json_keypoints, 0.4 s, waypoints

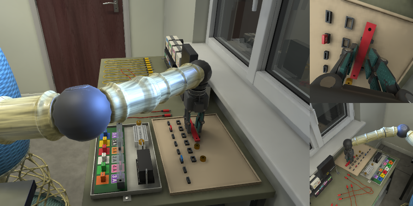R 811 209 35, 0 0 -100, 95 31 -1, 30. Base. Camera 804 -604 620, -15 84 -51, 98 18 0
{"arm": {"points": [811.2, 209.6, 154.9, 786.7, 201.6, 35.1, 834.6, 217.0, 34.8]}, "base": [0.0, 0.0, 0.000]}

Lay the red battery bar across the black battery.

{"arm": {"points": [810.4, 209.4, 153.3, 786.0, 201.5, 33.4, 833.9, 216.8, 33.2]}, "base": [0.1, 0.0, 0.000]}
